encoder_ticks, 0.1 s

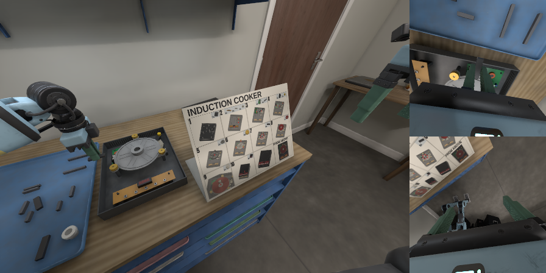R joints 24 128 17 103 130 -92 21, 402 -420 1155, 0 0 -100, 0 -100 0, 110. L joints 116 49 -82 86 -92 98 -34, 567 324 950, -1 1 -100, 95 32 -1, 13. Torso joints 394. Base. Camera 203 -11 1306, 75 -10 -65, -13 -99 0
2325,3504,2246,3224,3523,1004,2289,110,3369,2603,1118,3028,1007,3160,1661,13,394,0,0,2048

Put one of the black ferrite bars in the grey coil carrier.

2325,3504,2246,3224,3523,1004,2289,110,3367,2525,1123,2995,1001,3155,1711,0,394,0,0,2048
